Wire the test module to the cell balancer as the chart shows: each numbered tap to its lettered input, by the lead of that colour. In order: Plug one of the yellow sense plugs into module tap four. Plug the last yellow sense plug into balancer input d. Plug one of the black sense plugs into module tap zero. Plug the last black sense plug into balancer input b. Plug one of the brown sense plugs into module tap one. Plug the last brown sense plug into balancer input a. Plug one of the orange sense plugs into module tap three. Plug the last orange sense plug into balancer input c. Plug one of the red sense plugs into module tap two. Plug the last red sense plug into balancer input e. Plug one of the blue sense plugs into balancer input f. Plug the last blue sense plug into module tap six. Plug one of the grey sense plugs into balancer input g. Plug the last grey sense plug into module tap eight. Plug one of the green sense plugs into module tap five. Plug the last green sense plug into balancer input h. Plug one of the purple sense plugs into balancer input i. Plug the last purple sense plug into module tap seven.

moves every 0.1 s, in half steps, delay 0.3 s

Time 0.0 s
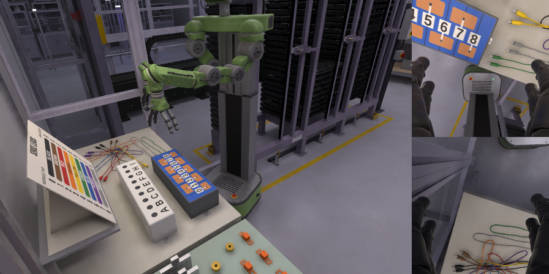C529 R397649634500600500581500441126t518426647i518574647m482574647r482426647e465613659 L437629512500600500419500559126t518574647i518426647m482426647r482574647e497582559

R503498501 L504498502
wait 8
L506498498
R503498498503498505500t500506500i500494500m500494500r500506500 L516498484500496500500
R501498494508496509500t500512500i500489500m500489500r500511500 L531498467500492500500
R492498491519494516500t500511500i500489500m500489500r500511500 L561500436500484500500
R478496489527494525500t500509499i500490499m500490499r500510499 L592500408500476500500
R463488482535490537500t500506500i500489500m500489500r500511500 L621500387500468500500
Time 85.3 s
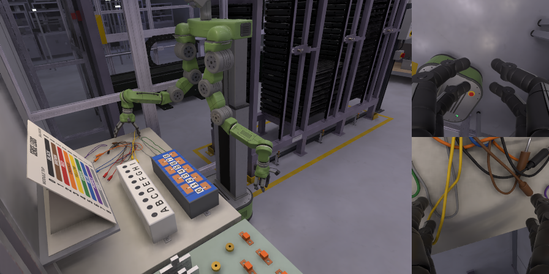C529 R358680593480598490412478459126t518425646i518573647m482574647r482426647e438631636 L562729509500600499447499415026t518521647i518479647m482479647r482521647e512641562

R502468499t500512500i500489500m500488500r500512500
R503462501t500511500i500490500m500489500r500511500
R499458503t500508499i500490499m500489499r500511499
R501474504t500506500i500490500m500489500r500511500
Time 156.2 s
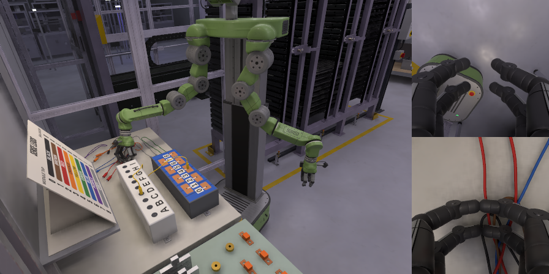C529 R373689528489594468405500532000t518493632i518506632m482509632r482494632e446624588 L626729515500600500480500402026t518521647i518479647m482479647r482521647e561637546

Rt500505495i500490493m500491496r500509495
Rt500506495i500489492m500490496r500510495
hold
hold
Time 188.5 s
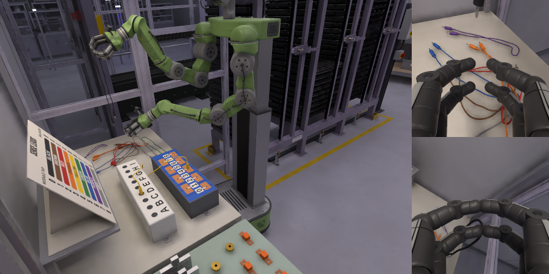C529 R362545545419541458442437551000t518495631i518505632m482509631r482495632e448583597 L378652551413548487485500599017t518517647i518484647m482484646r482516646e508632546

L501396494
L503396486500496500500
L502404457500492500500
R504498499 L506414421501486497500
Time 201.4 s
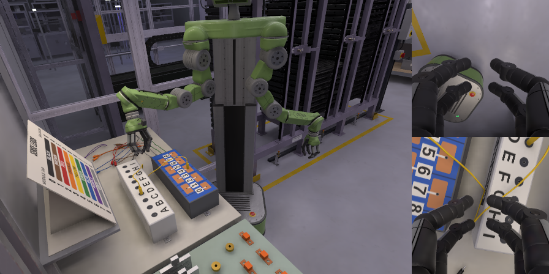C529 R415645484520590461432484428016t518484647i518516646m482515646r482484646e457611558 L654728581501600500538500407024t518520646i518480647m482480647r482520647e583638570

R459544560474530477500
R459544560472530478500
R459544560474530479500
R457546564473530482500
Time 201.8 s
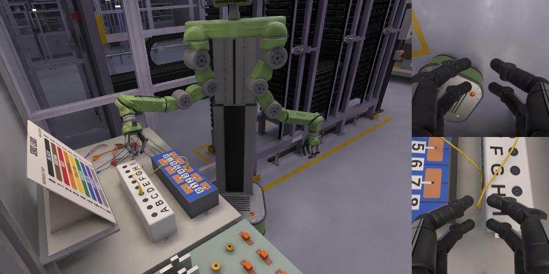C529 R406654496526577442416489448016t518484647i518516646m482515646r482484646e457617567 L654728581501600500538500407024t518520646i518480647m482480647r482520647e583638570

R457546568474528484500
R455546575474526487500
R454546578478524489500
R455544575483520493500
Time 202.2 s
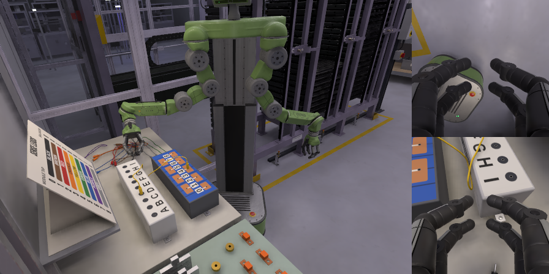C529 R397662508522560423405495468016t518484647i518516646m482515646r482484646e458622574 L654728581501600500538500407024t518520646i518480647m482480647r482520647e583638570

R459538567489512495500
R469528550494506499500
R483518531
R493510515
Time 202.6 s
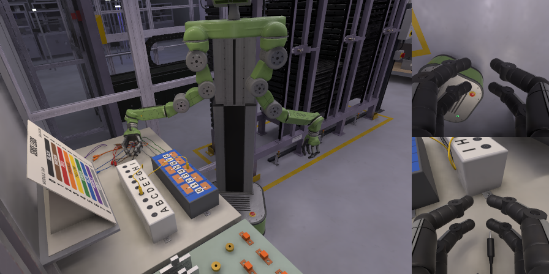C529 R386672525512543411401500487016t518484647i518516646m482515646r482484646e452626580 L654728581501600500538500407024t518520646i518480647m482480647r482520647e583638570

hold
hold
hold
hold
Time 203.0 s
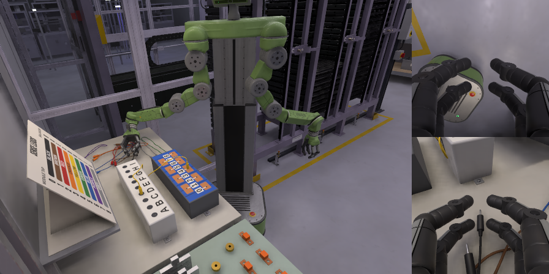C529 R382676531511541410401500488016t518484647i518516646m482515646r482484646e449627582 L654728581501600500538500407024t518520646i518480647m482480647r482520647e583638570

hold
R502498499
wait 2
R502498499
hold
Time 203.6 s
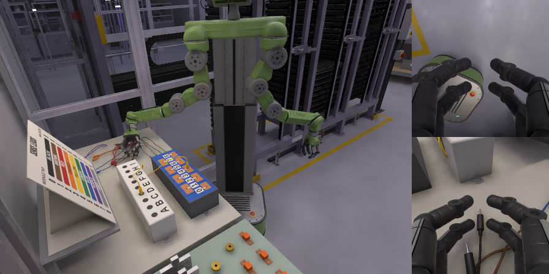C529 R382676531511542410401500488016t518484647i518516646m482515646r482484646e449627582 L654728581501600500538500407024t518520646i518480647m482480647r482520647e583638570

R502502499e497490499 Le506486501
R500510500
R500520500
R503532501
R500532500
R500528500
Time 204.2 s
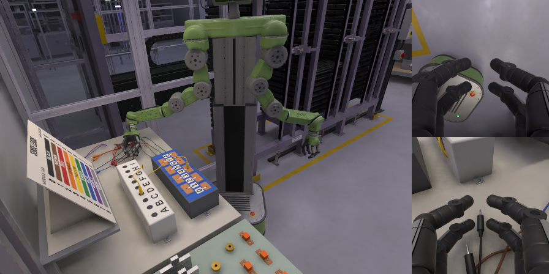C529 R382676531511542410401500488016t518484647i518516646m482515646r482484646e448625582 L654728581501600500538500407024t518520646i518480647m482480647r482520647e584636570

R500518500
R503508501
hold
R502502499t500503500i500499500m500498500r500502500
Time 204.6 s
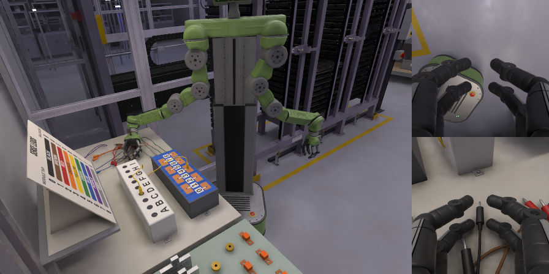C529 R382683531511542410401500488016t518484647i518516646m482515646r482484646e446627582 L654728581501600500538500407024t518520646i518480647m482480647r482520647e584636570

Rt500505500i500496500m500495500r500504500
R502502499502500499500
Rt500505500i500496500m500495500r500505500
Rt500505500i500496500m500495500r500505500
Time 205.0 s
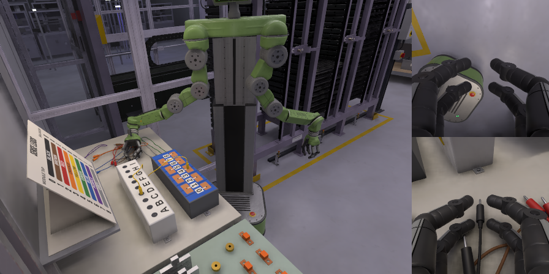C529 R382684531511542410401500488014t518486647i518516646m482515646r482484646e446627582 L654728581501600500538500407024t518520646i518480647m482480647r482520647e584636570

Rt500505500i500496500m500495500r500505500
Rt500505500i500496501m500494500r500505500
Rt500505500i500496500m500499499r500500499
Rt500505500i500495500m500499499r500500499
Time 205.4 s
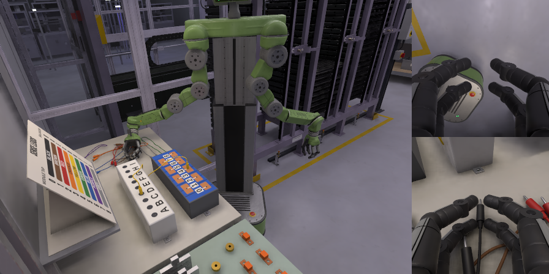C529 R382684531511542410401500488004t518491647i518512646m482512647r482488647e446627582 L654728581501600500538500407024t518520646i518480647m482480647r482520647e584636570

Rt500505500i500494500
Ri500493499
Ri500492499
Rt500506497i500492496m500495498r500504499
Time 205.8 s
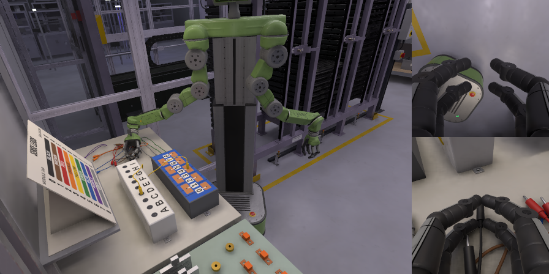C529 R382684531511542410401500488000t518496647i518509647m482511647r482489647e446627582 L654728581501600500538500407024t518520646i518480647m482480647r482520647e584636570

Rt500510495i500487494m500490496r500509497
hold
Rt500510495i500486493m500489496r500509496
Rt500511495i500485493m500488495r500510496
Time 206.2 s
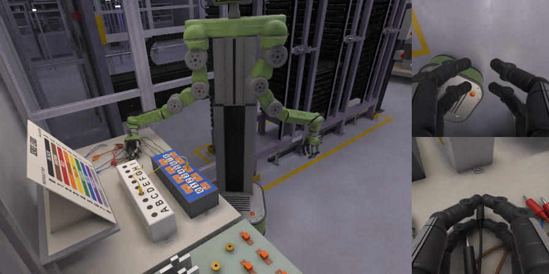C529 R382684531511542410401500488000t518496648i518508649m482511647r482489646e446627582 L654728581501600500538500407024t518520646i518480647m482480647r482520647e584636570

Rt500512494i500483492m500487494r500511495
Ri500482492m500486494r500512495
Rt500513494i500481491m500485494r500514494
Rt500513493i500480490m500485493
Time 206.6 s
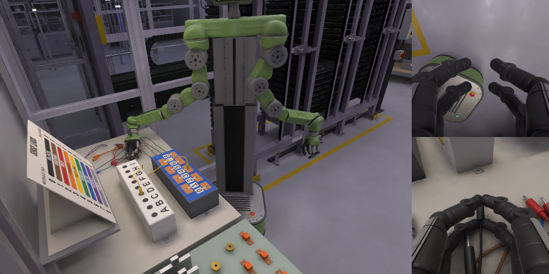C529 R382684531511542410401500488000t518497648i518508648m482509646r482491646e446627582 L654728581501600500538500407024t518520646i518480647m482480647r482520647e584636570

Rm500485493
hold
hold
hold
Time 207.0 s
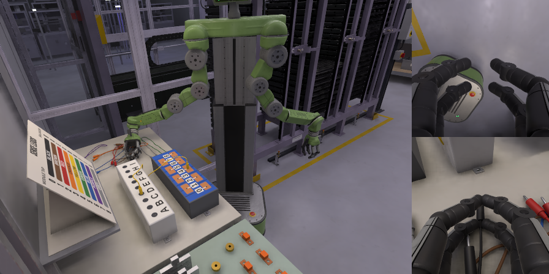C529 R382684531511542410401500488000t518498647i518508648m482509646r482491646e446627582 L654728581501600500538500407024t518520646i518480647m482480647r482520647e584636570

R502488499
R502470499
R504440492
R512420482500498500500
R524408464503494501500
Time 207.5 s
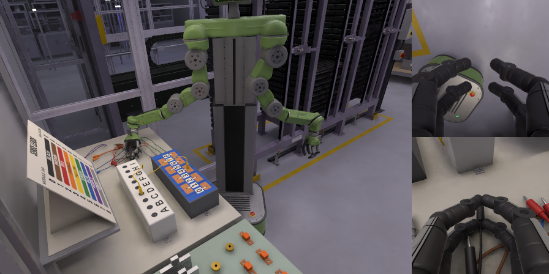C529 R382681531511543410401500488000t518498647i518508648m482509646r482491646e447626582 L654728581501600500538500407024t518520646i518480647m482480647r482520647e584636570

R536406446506488501500
R544410433508484502500
R547416427511480502500
R548422425514476503500
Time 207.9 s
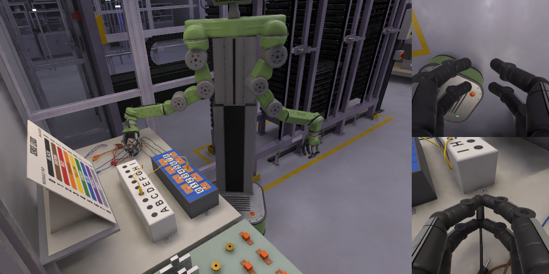C529 R387664524514545412401500485000t518498647i518508648m482509646r482491646e454622579 L654728581501600500538500407024t518520646i518480647m482480647r482520647e584636570

R547428424515474504500
R549434423515474504500
R550436422516472506500e486474466
R553440425517472507500e483478461
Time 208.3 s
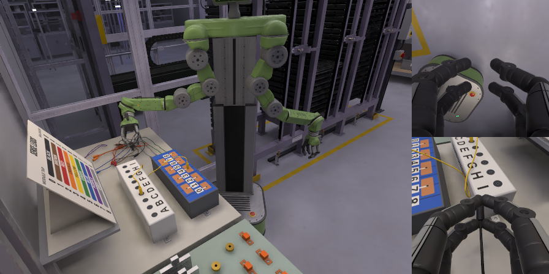C529 R396649511524553419404500472000t518498647i518508648m482509646r482491646e457617576 L654728581501600500538500407024t518520646i518480647m482480647r482520647e584636570

R554442424516472509500e480474458
R555446425516470509500e480476450 Le500496500
R559450427517470510500e481472448
R562454431516470513500e485466443
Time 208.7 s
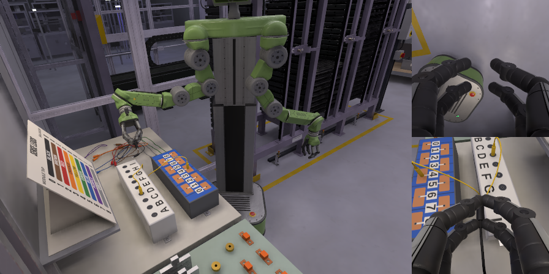C529 R406637495535564432411500454000t518498647i518508648m482509646r482491646e454612569 L654728581501600500538500407024t518520646i518480647m482480647r482520647e583636570

R562454431516470513500 Le497504499
R566460433515468514500
R568464433515468514500
R569470435514468517500
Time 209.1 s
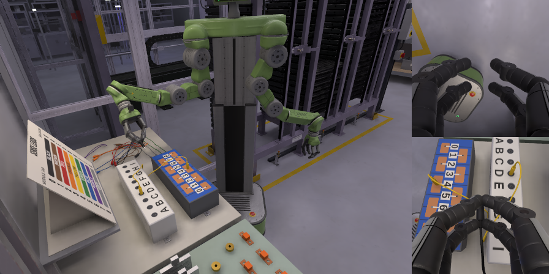C529 R420626478543576451425500434000t518498647i518508648m482508646r482491646e450603555 L654728581501600500538500407024t518520646i518480647m482480647r482520647e584636570

R569476438514466520500
R573484440512466521500
R574490442512466521500
R573498444510464522500
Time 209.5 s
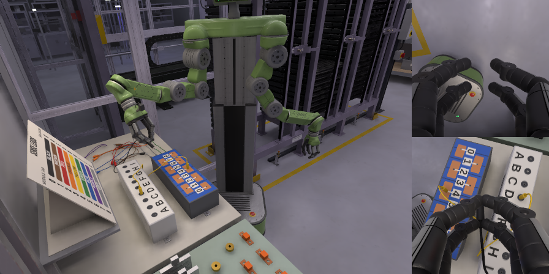C529 R435621465543585471443500418000t518498647i518508648m482508646r482491646e452593541 L654728581501600500538500407024t518520646i518480647m482480647r482520647e583636570

R575502446507464524500
R575512451505464525500e542484442
R576516452507462527500
R575522458505460528500
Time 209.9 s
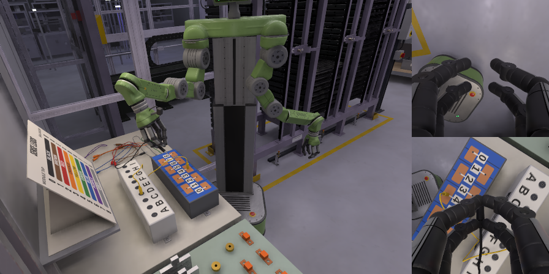C529 R448620454536592486463501407000t518498647i518508648m482508646r482491646e456588530 L654728581501600500538500407024t518520646i518480647m482480647r482520647e583636570

R575524461500460529500e556506459
R574528466499460530500e561506472
R571530473496458529500e563514478 Le500500500
R568534482494456531500
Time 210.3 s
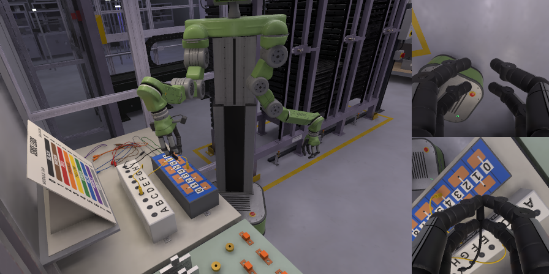C529 R463625444519598499490501400000t518498647i518508648m482508646r482491646e466585518 L654728581501600500538500407024t518520646i518480647m482480647r482520647e584636570

R564536490493454532500
R557538502490454531500
R551542514487454531500
R543544527484454530500
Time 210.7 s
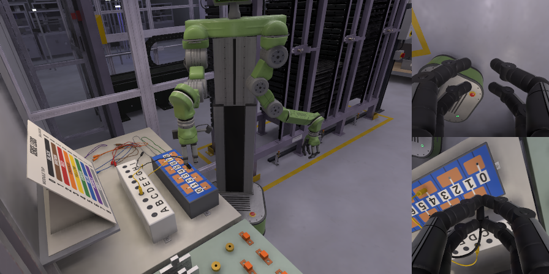C529 R479632438495600499525500403000t518498647i518508648m482508646r482491646e482591513 L654728581501600500538500407024t518520646i518480647m482480647r482520647e584636570

R537544535483456529500
R532542536483460524500
R527540532485466520500
R519530524489476512500
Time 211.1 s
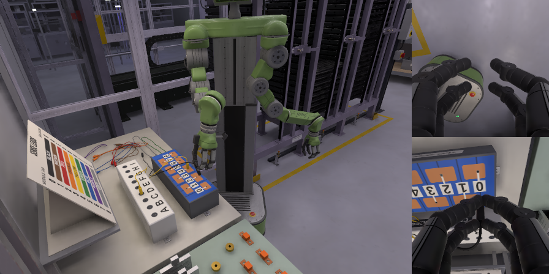C529 R487640441478596486552500415000t518498647i518508648m482508646r482491646e489604520 L654728581501600500538500407024t518520646i518480647m482480647r482520647e584636570

R512520514493486507500
R506508505
hold
R499498503500500500500
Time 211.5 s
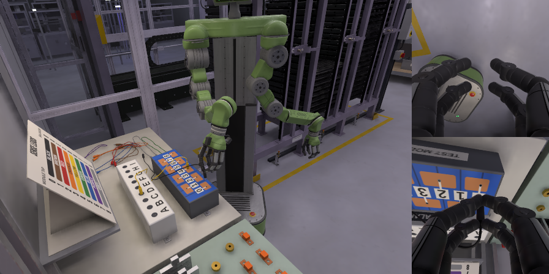C529 R492648446470591470570500429000t518498647i518508648m482508646r482491646e493620534 L654728581501600500538500407024t518520646i518480647m482480647r482520647e584636570

hold
hold
R497498502
hold
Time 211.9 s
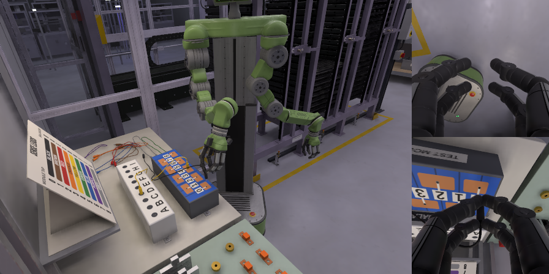C529 R493648446470591470571500429000t518498647i518508648m482508646r482491646e493620534 L654728581501600500538500407024t518520646i518480647m482480647r482520647e584636570

hold
hold
hold
hold
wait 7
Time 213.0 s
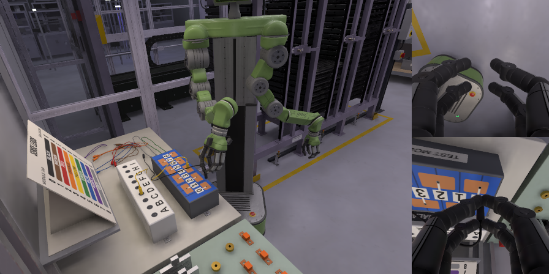C529 R493648447470591470571500429000t518498647i518508648m482508646r482491646e493620534 L654728581501600500538500407024t518520646i518480647m482480647r482520647e584636570

hold
R498510501
R498520501
R497526502
R497526502
R498520501
R498514501
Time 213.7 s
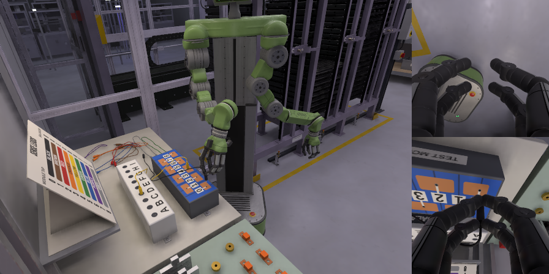C529 R493651446470591470571500429000t518498647i518508648m482508646r482491646e493621535 L654728581501600500538500407024t518520646i518480647m482480647r482520647e584636570

R499512503
R499512503
R499512503
R498510501
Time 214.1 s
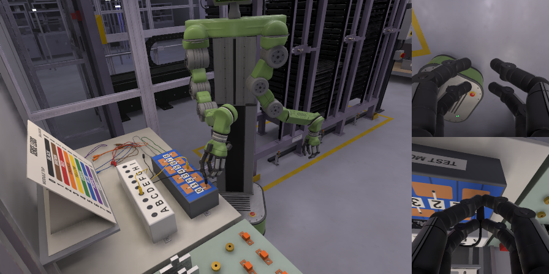C529 R492655446470591470571500429000t518498647i518508648m482508646r482491646e493623536 L654728581501600500538500407024t518520646i518480647m482480647r482520647e584636570

R497508502
hold
hold
R499504503t500508496i500487494m500492497r500507497
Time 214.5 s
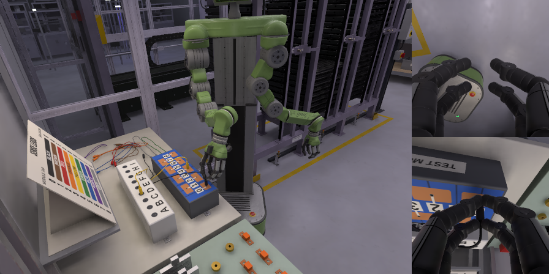C529 R492657446470590470571500429000t518498647i518508648m482508646r482491646e493624536 L654728581501600500538500407024t518520646i518480647m482480647r482520647e584636570

hold
R499506503t500509496
R498512504t500510496i500485494m500490496r500509497
R498520504i500486494
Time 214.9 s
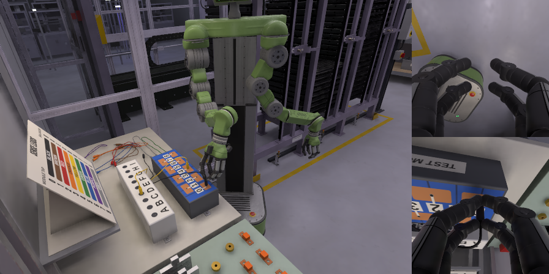C529 R493657446470590470571500429000t518497647i518508648m482509646r482491646e493624536 L654728581501600500538500407024t518520646i518480647m482480647r482520647e584636570

R498526504t500509496i500487495m500492497r500507498
R497526502i500487494r500507497
R497530502
R497534502
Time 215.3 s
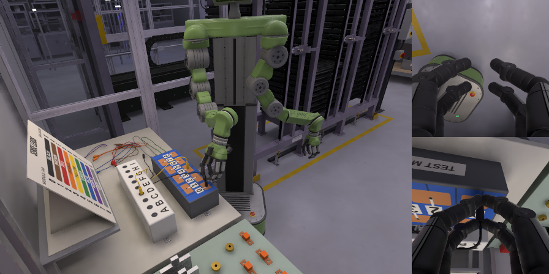C529 R493659446470590469571500429000t518497648i518508648m482508646r482491646e493625537 L654728581501600500538500407024t518520646i518480647m482480647r482520647e584636570

hold
hold
hold
R497530502
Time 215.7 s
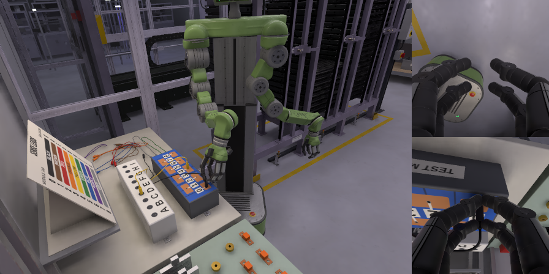C529 R493661446469590468570499429000t518497648i518508648m482508646r482490645e493625537 L654728581501600500538500407024t518520646i518480647m482480647r482520647e584636570

R497534502t500506497i500490496m500496499r500505500
Ri500491496r500505500
R496534501t500505497
R496534501i500492496
Rt500505497
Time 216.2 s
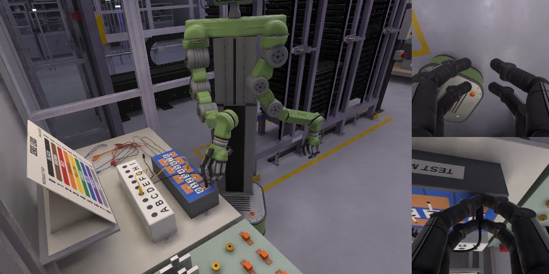C529 R493661446469589468570499429000t518497648i518508648m482508645r482490645e493626537 L654728582501600500538499407024t518520646i518480647m482480647r482520647e584636570

Rt500505497
R497524502t500500498i500497497m500499500r500502500
R497516502t500491499i500504499m500504501r500498501
R497508502t500486500i500510500m500507502r500494502
R498498501t500493500i500505500m500502501r500499502
R498486501t500493500i500507500m500507501r500494502
R498466501t500493500i500507500m500509500r500491501
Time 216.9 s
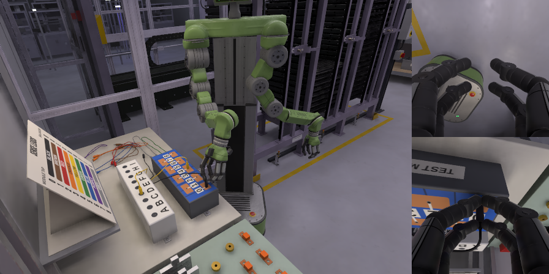C529 R493661446469590469570499429002t518492646i518510646m482509645r482490645e493625537 L654728581501600500538500407024t518520646i518480647m482480647r482520647e584636570

R490442500m500508500r500492500
R475420493m500504500r500496500
R458404481t500499500i500501500e490460461
R444398475501504497500e486452451
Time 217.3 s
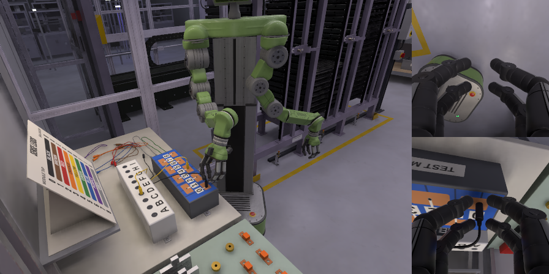C529 R493658446470590470571500429019t518482646i518518647m482516647r482483647e493624536 L654728581501600500538500407024t518520646i518480647m482480647r482520647e583636570

R429402481501514494500
R414410496500522493500t500501500i500499500
R404426515500528490500
R396442528500534490500
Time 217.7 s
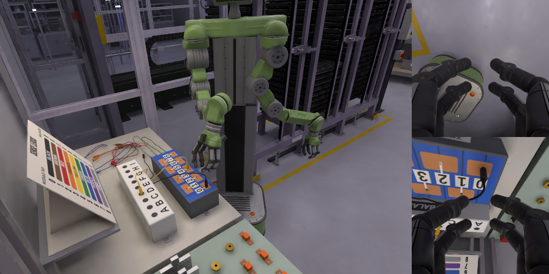C529 R484637442471591470569499428027t518478647i518521647m482520647r482479647e489613527 L654728581501600500538500407024t518520646i518480647m482480647r482520647e584636570

R390466542501538487500e450458515 Le500502500
R389486547498538487500
R391508553498538487500
R394526558499536488500
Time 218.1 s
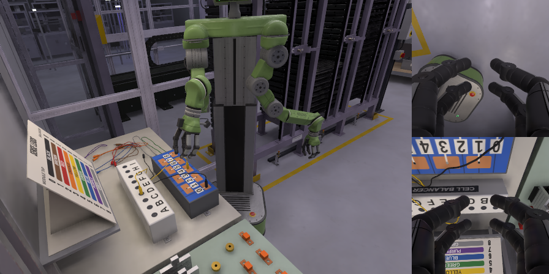C529 R466624444471593476555495417025t518479647i518521647m482520647r482479647e483606526 L654728581501600500538500407024t518520646i518480647m482480647r482520647e584636570

R399538562498534489500
R406544568496534491500
R415550573496532491500
R420554582494530492500
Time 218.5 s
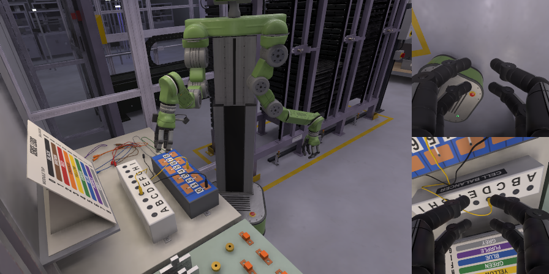C529 R441626457476595483527490404025t518479647i518520647m482520647r482479647e470605534 L654728581501600500538500407024t518520646i518480647m482480647r482520647e584636570

R428558586495526493500
R436562588497522495500
R449562577498512497500
R459560564
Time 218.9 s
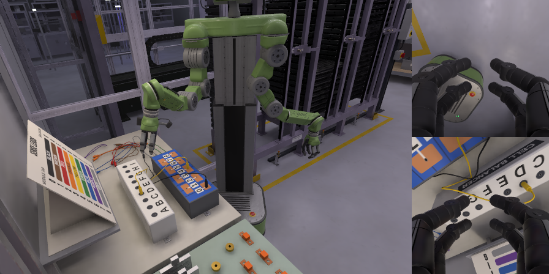C529 R424637472479596484504484401025t518479647i518520647m482520647r482479647e465612547 L654728581501600500538500407024t518520646i518480647m482480647r482520647e584636570

R476548539503502501500
R490534517
R498518504
hold
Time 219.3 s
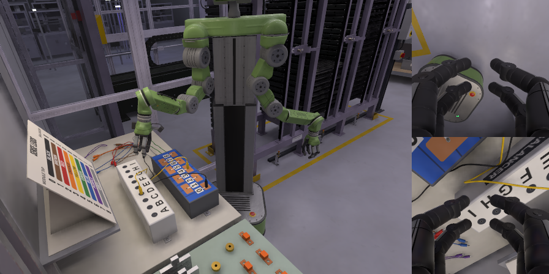C529 R414648486480597484496483402025t518479647i518520647m482520647r482479647e465619555 L654728581501600500538500407024t518520646i518480647m482480647r482520647e584636570

hold
hold
hold
hold
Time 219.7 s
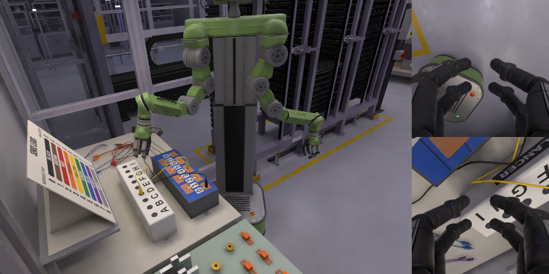C529 R413653488479597485496484401025t518479647i518520647m482520647r482479647e466621556 L654728581501600500538500407024t518520646i518480647m482480647r482520647e584636570

B502504500
B507514501
B514529502
B521541503
B524547504
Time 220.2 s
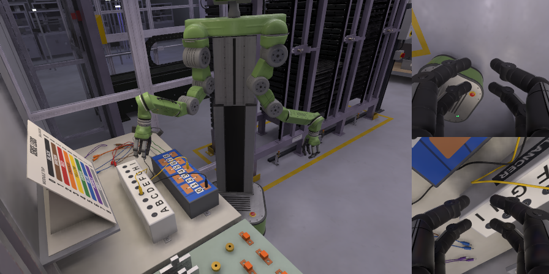C529 R414653487480597485496484401025t518479647i518520647m482520647r482479647e468621555 L656727580501600500538499407024t518520646i518480647m482480647r482520647e586636569

B524547504
R499500498500500500500 B520541503
B514528502
R488502511
